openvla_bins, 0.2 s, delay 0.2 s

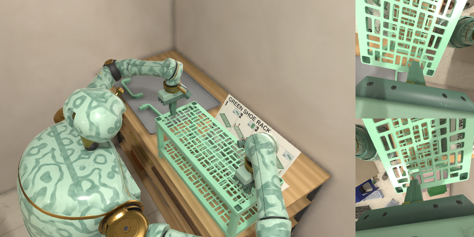R 227 229 874, -1 73 68, 84 -36 39, 0. L -20 -27 1154, 1 75 66, -83 38 -41, 0. Base. Camera 1825, -1 -73 -68

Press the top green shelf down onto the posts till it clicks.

153 117 141 128 128 128 0 154 117 140 128 128 128 0 128 128 128
